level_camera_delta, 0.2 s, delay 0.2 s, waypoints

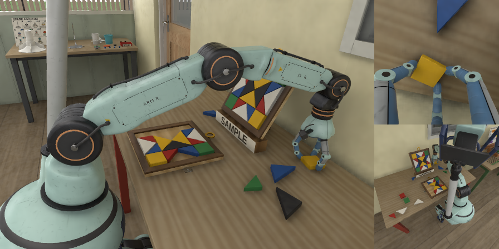R 414 486 709, 0 100 0, -16 0 99, 53, tips 0 -51 147, 22 14 147, -22 15 148. Base. Camera 1323, 1 47 88, 100 -2 0

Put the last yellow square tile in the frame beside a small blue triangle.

R501486500501500499485t500508499i498495499m502495498 B500500500
